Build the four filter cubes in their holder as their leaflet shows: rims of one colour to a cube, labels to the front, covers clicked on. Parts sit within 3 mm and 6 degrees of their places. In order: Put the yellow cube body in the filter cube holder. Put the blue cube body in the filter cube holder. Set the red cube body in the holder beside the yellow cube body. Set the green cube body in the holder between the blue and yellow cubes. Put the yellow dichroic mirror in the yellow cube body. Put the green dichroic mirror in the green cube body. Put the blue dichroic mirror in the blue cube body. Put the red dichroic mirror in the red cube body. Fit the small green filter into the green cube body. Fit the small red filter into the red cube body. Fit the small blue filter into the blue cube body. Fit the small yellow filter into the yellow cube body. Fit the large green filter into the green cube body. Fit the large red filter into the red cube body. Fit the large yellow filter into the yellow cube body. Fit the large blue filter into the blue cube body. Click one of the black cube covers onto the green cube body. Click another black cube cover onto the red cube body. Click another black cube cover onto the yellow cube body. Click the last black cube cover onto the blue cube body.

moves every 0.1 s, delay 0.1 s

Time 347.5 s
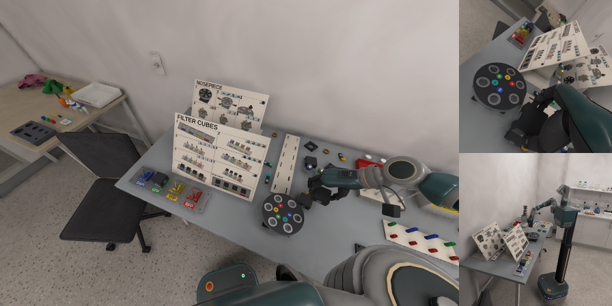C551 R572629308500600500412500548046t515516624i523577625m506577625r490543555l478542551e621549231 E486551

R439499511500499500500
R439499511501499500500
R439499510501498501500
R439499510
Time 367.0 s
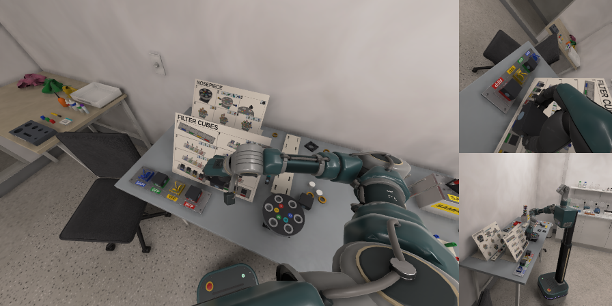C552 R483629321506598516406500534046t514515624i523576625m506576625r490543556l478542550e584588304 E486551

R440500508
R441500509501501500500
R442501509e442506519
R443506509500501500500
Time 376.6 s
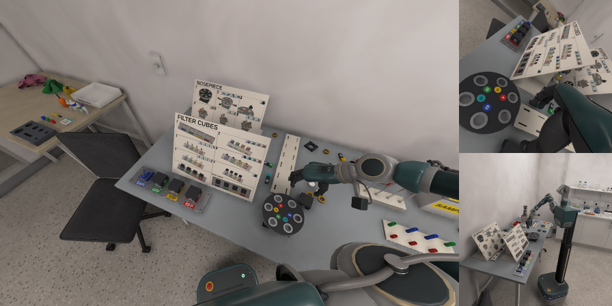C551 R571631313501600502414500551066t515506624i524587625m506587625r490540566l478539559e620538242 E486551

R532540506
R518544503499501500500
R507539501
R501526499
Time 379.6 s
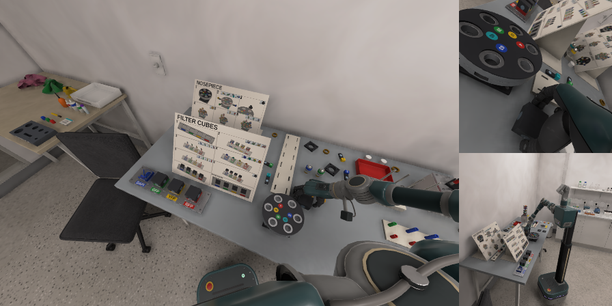C551 R580664315500600500416500554058t515510625i524582625m506583625r490540566l478539559e620553257 E486551

Rt500504500i500495500m500495500
Rt500504500i500495500m500495500
Rt500504500i500495500m500495500
Rt500499500i500495500m500495500
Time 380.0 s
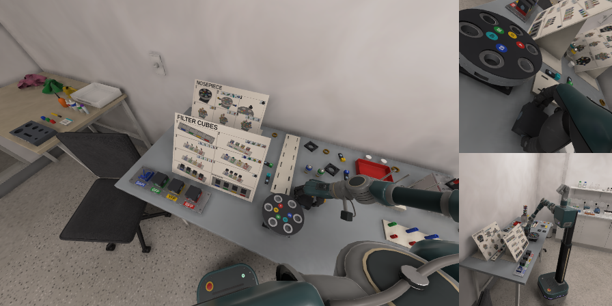C551 R580664315500600500416500554050t515513625i524578625m506578626r490540566l478539559e620553257 E486551

Rt500505499i499497499m500497499
Rt501521497i499492499m500492498r500500498l501501498
Rt503536492i498486498m499487496r500500497
Rt503538490i498483497m499484495r500500497l501500497
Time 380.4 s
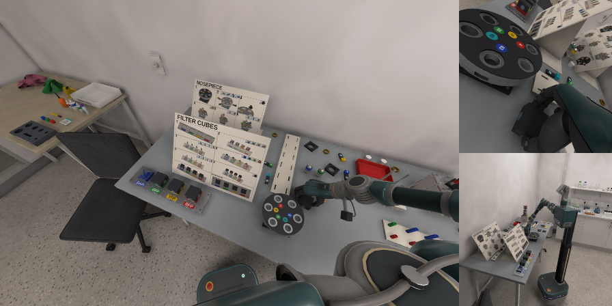C551 R580664315500600500416500554047t515515624i524577625m506576625r490540564l479540558e620553257 E486551

Rt503538489i498480496m499481494r500500497l501500498
Ri499479495m500480494r500500497l500500498
Rr500500497l500500498
Rr500500497l500500498
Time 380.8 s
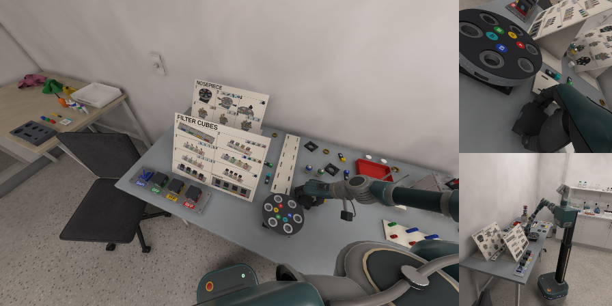C551 R580664315500600500416500554046t515515625i524576625m507576625r490540561l479540555e620553257 E486551

R499497499
R499486499r500501497l500501498
R499472499
R496457499
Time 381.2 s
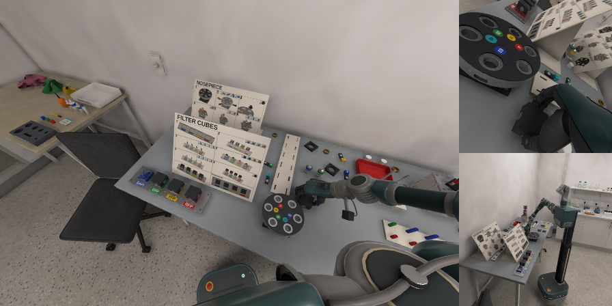C552 R580659315500600500416500554046t515515625i524576625m507576625r490541558l478540552e621551254 E486551

R491449498t504538488r500501499l500501499
R479449497500499500500
R467455495
R453468494500498500500r500501499l500501499
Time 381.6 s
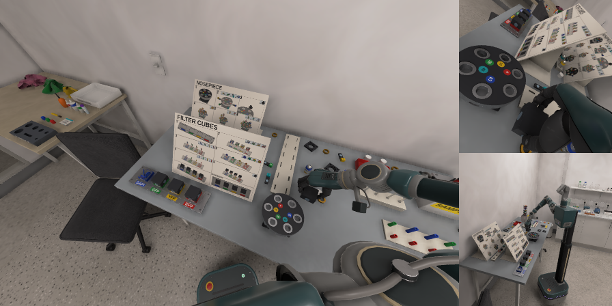C551 R573640314501600501415500553046t515515624i524576625m507576625r490541557l478541552e621542246 E486551

R445480494
R439491494499498501500
R438496496
R437499498500499501500
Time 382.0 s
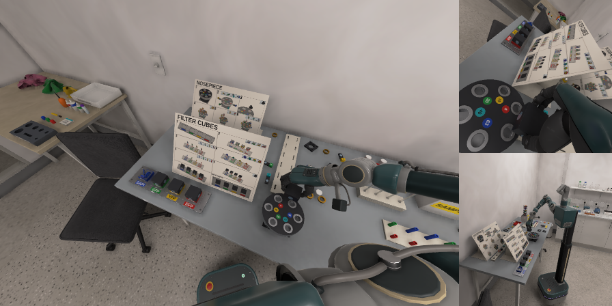C551 R551635312500600500414501550046t515515624i524576625m507576625r490542556l478542551e620542253 E486551

R437499501
R437499503501499500500
R438499505
R438499507500499500500
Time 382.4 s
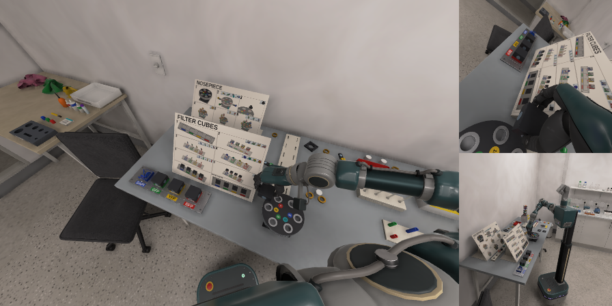C551 R527635313500600500413500549046t515515624i524576625m507576625r490542556l478542551e617559269 E486551

R439499509500499501500
R439499509500498501500e466543547
R439499509e460539546
R439499510501498500500e454535545
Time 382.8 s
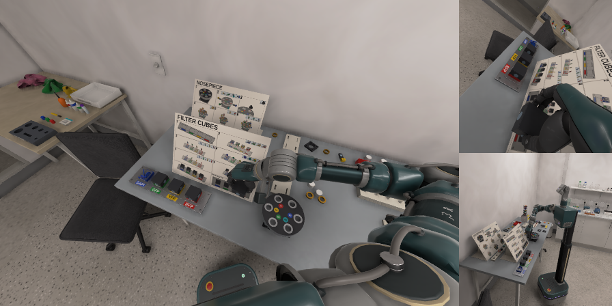C552 R503634317500600500412500547046t515515624i524576625m507576625r490542556l478542551e604578288 E486551

R440499511
R441499512
R441499512500499500500
R441499512500498500500
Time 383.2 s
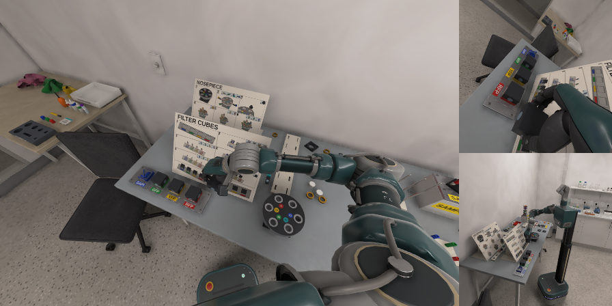C552 R480634322500600500411500545046t515515624i524576625m507576625r490542556l478542551e583590303 E486551

R441499513
R441498514501498500500
R442499514
R442499515501498501500e445500516
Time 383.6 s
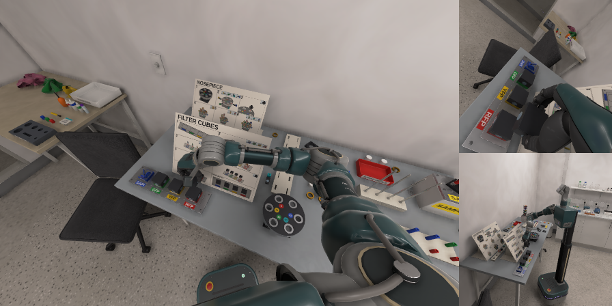C552 R457634328501600500410501543046t515515624i524576625m507576625r490542556l478542551e560594313 E486551

R442499515
R442498516501498500500
R442499516
R443499517500499501500
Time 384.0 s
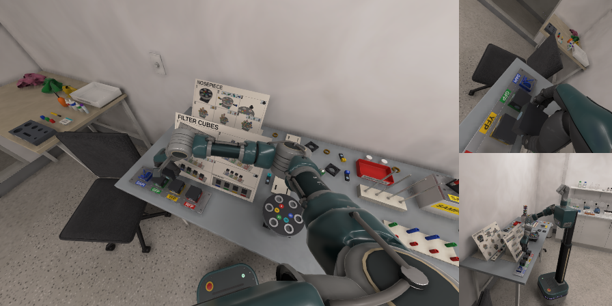C552 R434634335501600500409501541046t515515624i524576625m507576625r490542556l478542551e537593317 E486551

R443499517500499501500
R444501517501498501500t505538489r499501500
R444505516501498501500e439481493
R448515514e441477490
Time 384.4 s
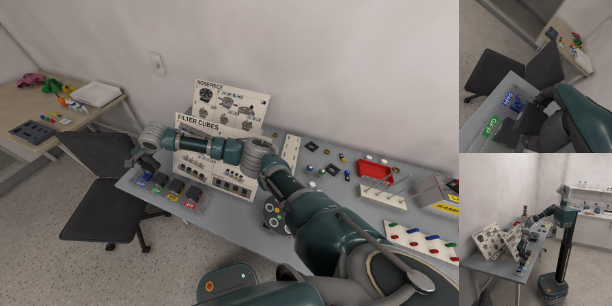C552 R411635342501600499408501538046t516515625i524576625m507576625r490543556l478542551e513588315 E486551

R455521514501499501500e444476486
R471527510e457487484
R486525506501499501500e472498486
R497517502
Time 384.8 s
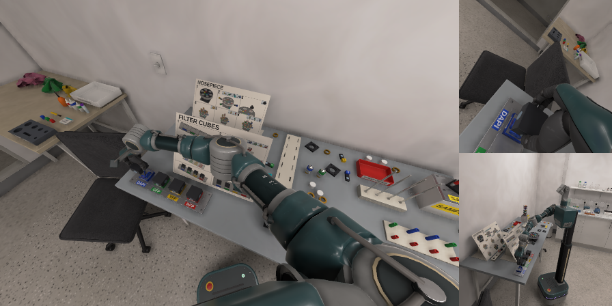C552 R398645347501600499407501537046t516515625i524576625m507576625r489543556l478542551e497582309 E486551

hold
R502500500
hold
hold
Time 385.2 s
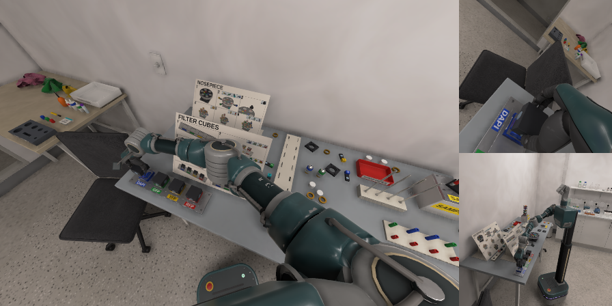C552 R398647347500600500407500537046t516515625i524576625m507576625r489543556l478542551e495583308 E486551

hold
hold
R502500498
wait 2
Rt502538489m499481494
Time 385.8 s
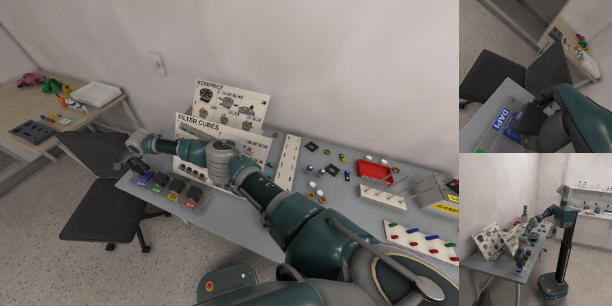C552 R398647347500600500407500537046t516515625i524576625m507576625r489543556l478542551e496583309 E486551

hold
hold
R501507499503500500500
R501514500505499501500
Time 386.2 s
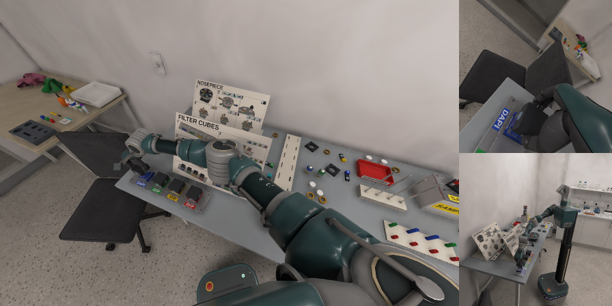C552 R398648347500600501407500537046t515515624i524576625m507576625r489543556l478542551e496584308 E486551

R502518498506499502500
R502516498506499502500
R502514497
R501511498
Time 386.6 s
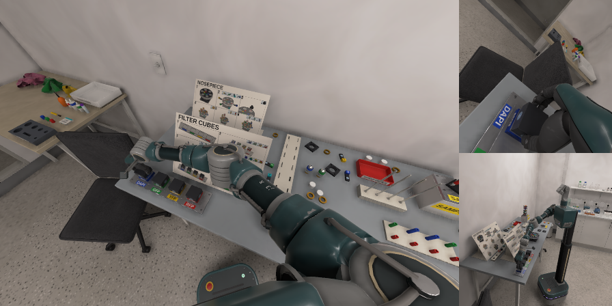C552 R398655347498600508407495536046t515515624i524576625m507576625r489543556l478542551e497588307 E486551

R501508498
R501506498
R501503498
R501502499
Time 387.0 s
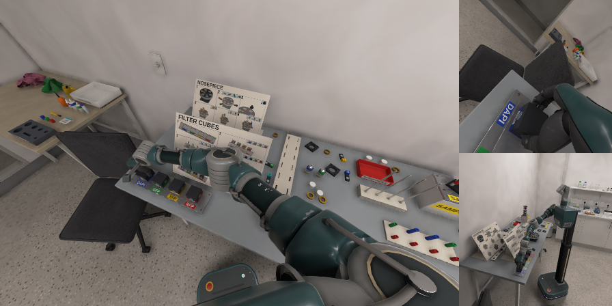C552 R399658347498600508407495536046t515515624i524576625m507576625r489543556l478542551e496589306 E486551

hold
hold
R500500500
R500499501
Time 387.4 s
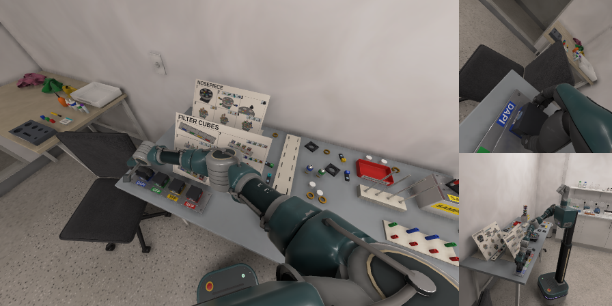C552 R398658347498600508407495536046t515515624i524576625m507576625r489543556l478542551e496589306 E486551

R499499502
R499499502
R499500501498500499500
R500500501496500498500
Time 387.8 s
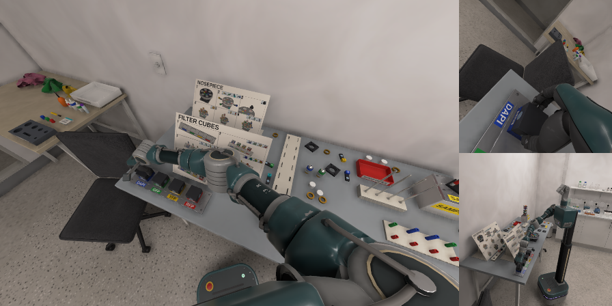C552 R398658348498600507407496536046t516515625i524576625m507576625r489543556l478542551e494588305 E486551

R501501500495500498500
R501502498496500498500
R502505497
R502507497
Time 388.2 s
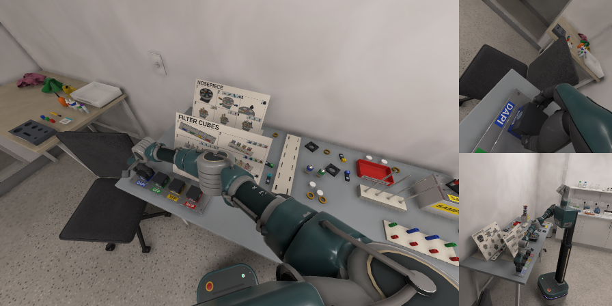C552 R398658348501600501407500536046t515515624i524576625m507576625r489543556l478542551e490588302 E486551

R502510497499500500500
R502512498
R502514498
R502514498
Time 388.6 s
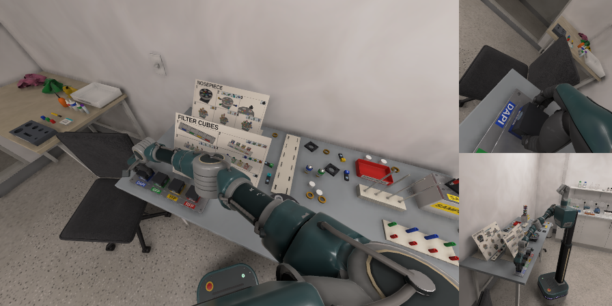C551 R397659349500600501407499536046t515515624i524575625m507575625r489543556l478542551e486587301 E486551

hold
hold
R503510497
R503506497
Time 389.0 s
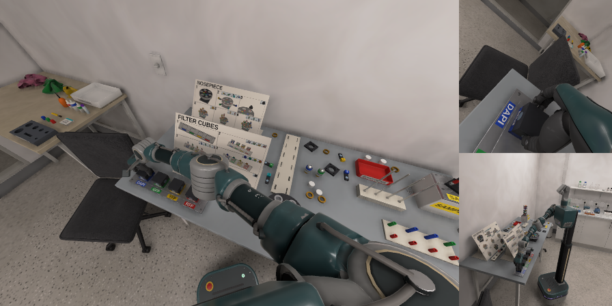C551 R397659349500600501407499536046t515515624i524575625m507575625r489543556l478542551e486587301 E486551

R503503498
R503501498
hold
R502501497
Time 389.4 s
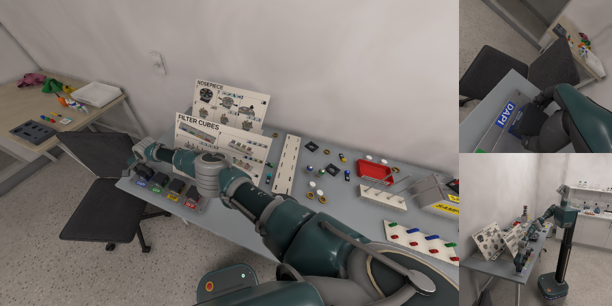C552 R398659349500600501407500536046t515515624i524575625m507575625r489543556l478542551e489588302 E486551

hold
hold
R501499498500500500500
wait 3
Rt502524495i499489498m499489497
Rt500504500i500498500m500498500
Rt500499500i500501500m500501500
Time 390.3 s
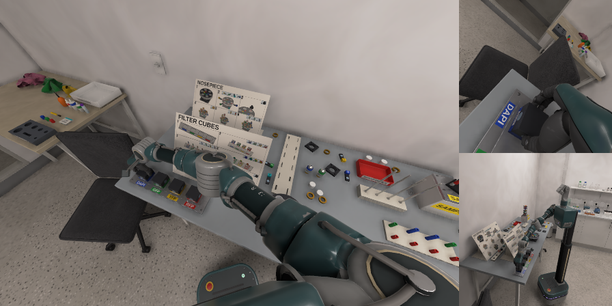C552 R398659348500600501407500536047t515514624i524576625m506576625r489543556l478542551e490588302 E486551

Rt500499500i500501500m500501500
Rt500499500i500502500m500502500
Rt500498500i500502500m500502500
Rt500494500i500507500m500507500r500499502l501499502
Rt500493500i500510500m500509500r501497504l500499502
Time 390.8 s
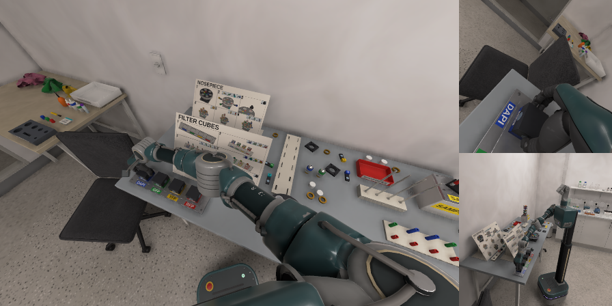C552 R398659348500600501407500536056t515510625i524580625m506580625r490543557l478542551e490588302 E486551

Rt500496500i500507500r501497505l501498505
Rr500499506l500499503
R501496499t501501500l501499505
R502487498i499500500r500501503l501499504
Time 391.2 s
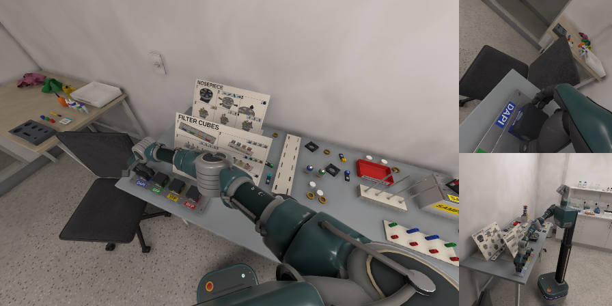C552 R398658348500600500407500536067t515506625i524587625m507587625r490540563l478540556e490588302 E486551

R502475498t500501500r500500502
R503463498r500500502
R504455498l500500501
R506449497
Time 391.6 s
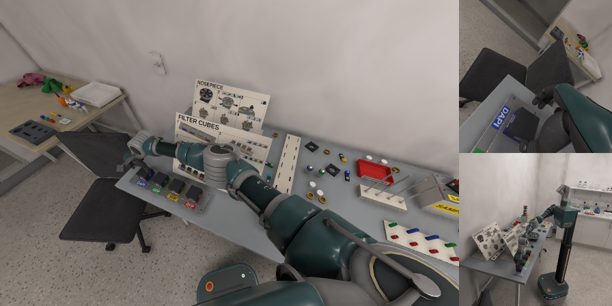C552 R398646348500600501407500536066t515506625i523587625m507587625r490540566l479539559e496584309 E486551

R511449494e522478521
R519451490500501500500e530474524
R528458487e538478523
R537469483e545486520
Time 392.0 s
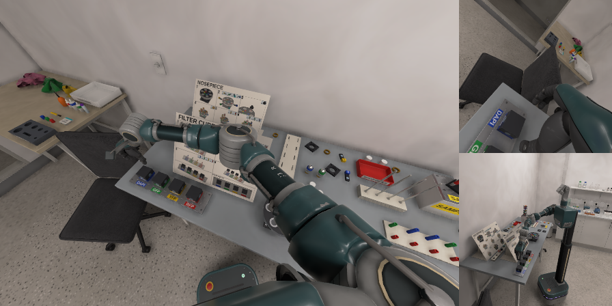C552 R405626345500600501407500537066t515506625i523587625m507587625r490540566l479539560e508574318 E486551

R544482480e548495516
R548492478e551499512
R548498477e550501508
R546501478
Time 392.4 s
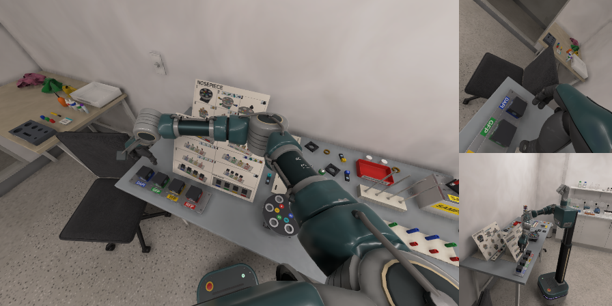C552 R423621337500600501407499537066t515506625i523587625m507587625r490540566l479539560e528573323 E486551

R541501480
R533501483
R522501488499500500500
R511501493
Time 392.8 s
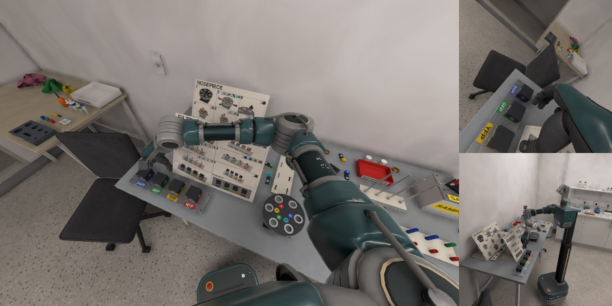C552 R437622330500600501407499537066t515506625i523587625m507587625r490540566l479539560e542574324 E486551

hold
hold
hold
hold
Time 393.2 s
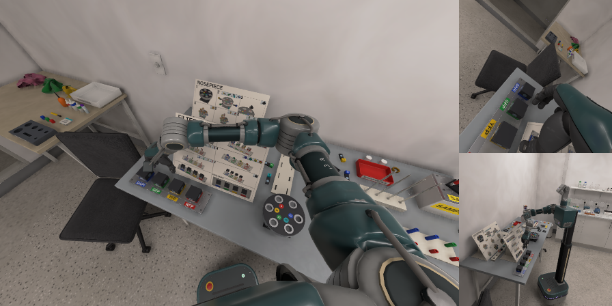C552 R438622330500600500407500537066t515506625i523587625m507587625r490540566l479539560e543574323 E486551

hold
R499500499
R498500499
hold
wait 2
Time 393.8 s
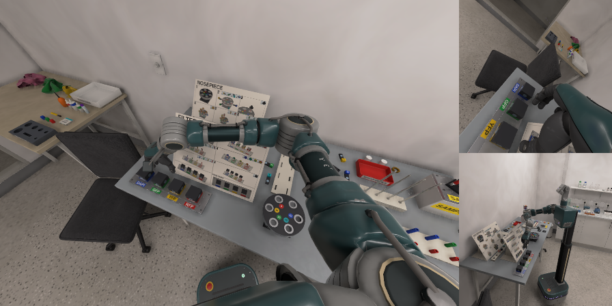C552 R438622330500600500407500537066t515506625i523587625m507587625r490540566l479539560e543574323 E486551

hold
hold
hold
hold
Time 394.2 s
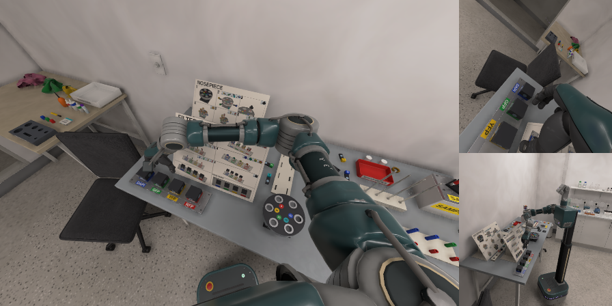C552 R438622330500600500407500537066t515506625i523587625m507587625r490540566l479539560e543574323 E486551

hold
hold
hold
hold
